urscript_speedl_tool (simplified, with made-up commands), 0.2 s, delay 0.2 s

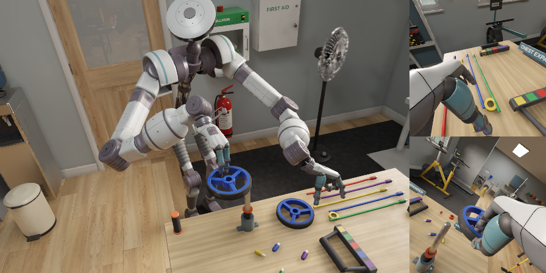R 14 684 838, 11 95 -30, 30 -32 -90, 9, tips 20 37 153, 27 67 154, 6 67 154. L 465 935 900, 10 91 -40, -97 1 -24, 73, tips 22 7 154, 22 -119 155, 8 -54 93. Base. Camera 1774, -4 54 84, 100 8 0

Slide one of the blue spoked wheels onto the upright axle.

right: speedl(in_tool([0.152, -0.060, -0.012, 0.02, -0.02, -0.01]), a=5)
right: rq_move(255)
right: set_thumb([0.000, 0.000, 0.000])
right: set_index([0.000, 0.000, 0.000])
right: set_middle([0.000, 0.000, 0.000])
left: speedl(in_tool([0.000, 0.000, 0.000, 0.00, 0.00, 0.00]), a=5)
left: rq_move(146)
left: set_thumb([0.000, -0.034, 0.000])
left: set_index([0.000, 0.034, 0.000])
left: set_middle([0.000, 0.000, 0.000])
set_base([0.000, 0.000, 0.00])
